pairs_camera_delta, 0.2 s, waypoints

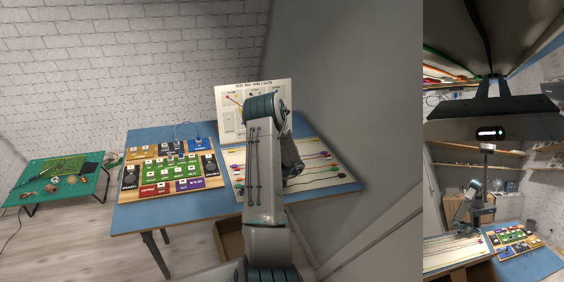R 138 210 846, -80 54 27, 20 66 -72, 20. Base. Head -16 43. Camera 1550, 0 -73 -68

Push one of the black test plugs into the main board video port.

position x=-2 y=-19 z=-16 rotation rx=+4.5 ry=-0.8 rz=-5.0 grip=-20 | base forward=+0 left=+0 turn_left=+0.0
